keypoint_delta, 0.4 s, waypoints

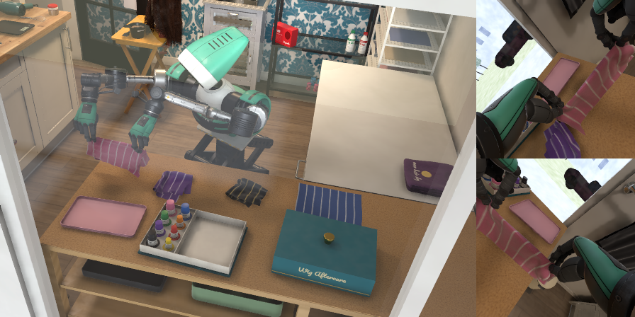R -495 1030 1492, -1 100 -3, -2 -3 -100, 0, tips 17 43 123, 24 54 125, 6 53 124, -10 43 56, -22 42 51. L -306 1030 1437, 0 100 -2, 53 2 85, 0, tips 15 -38 125, 25 -49 125, 7 -51 126, -10 -43 56, -22 -42 51. Base. Camera 1993, 4 59 81, 100 -7 0

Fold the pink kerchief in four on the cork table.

R500500499t501515494i497491496m499494497r500500500l501500500 L501500500t501482494i497508497m499508496r500500500l501500500 B500500500
